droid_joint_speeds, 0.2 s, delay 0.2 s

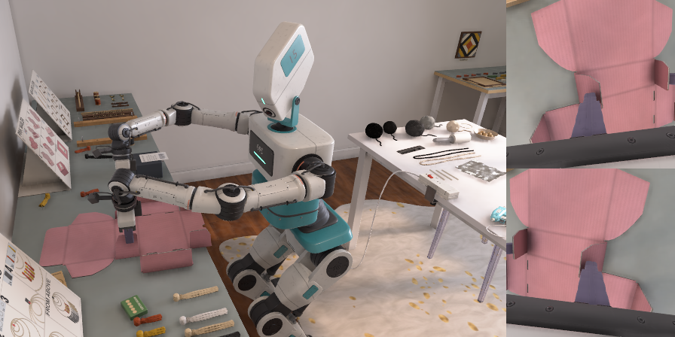R joints 97 29 -94 64 -72 81 -139, 596 -140 65, 3 30 -95, -11 -95 -30, 0. L joints 90 10 -77 40 95 -92 25, 618 69 65, -4 -29 -96, -10 -95 29, 0. Torso joints 194. Base. Camera 717 1238 907, -36 -81 -46, -92 38 4

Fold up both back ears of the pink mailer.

[-0.18, -0.10, -0.03, -0.05, -0.04, -0.21, -0.01, 1.00, -0.15, -0.05, -0.09, 0.02, 0.03, 0.22, 0.01, 1.00, -0.001, 0.000, 0.000, 0.00]
